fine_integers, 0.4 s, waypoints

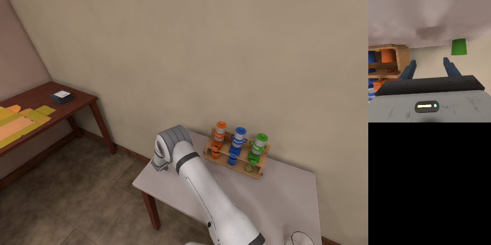R 681 298 66, 85 -40 -34, 43 90 -1, 72. Base. Camera 7 166 856, 75 14 -65, 19 -98 0
68096,29842,6618,4123,18899,-3083,7161,0,0,0

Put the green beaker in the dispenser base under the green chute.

73657,38692,5988,4207,18894,-3141,7161,1,0,-2
